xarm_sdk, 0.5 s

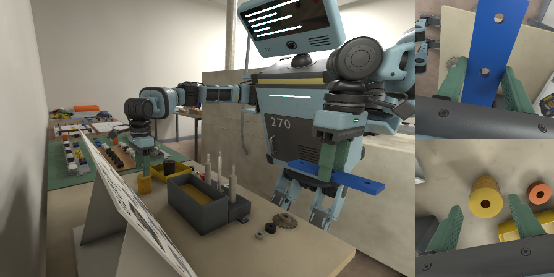R 640 -215 86, 0 0 -100, 1 -100 0, 60. L 438 301 208, 2 -1 -100, 100 -2 2, 44. Base. Camera 874 472 369, -58 -78 -24, -80 59 2
right.set_servo_cartesian([640.1, -215.3, 85.7, -179.8, 0.1, 0.3])
right.set_gripper_position(462)
left.set_servo_cartesian([437.7, 301.3, 207.8, 179.0, 0.7, 88.9])
left.set_gripper_position(339)
base.move(0.0, 0.0, 0.0)

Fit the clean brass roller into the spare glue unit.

right.set_servo_cartesian([635.5, -216.0, 62.5, -179.7, 0.1, 0.4])
left.set_servo_cartesian([437.7, 301.1, 209.5, 179.0, 0.6, 88.9])
left.set_gripper_position(254)
base.move(0.0, -0.1, 0.0)
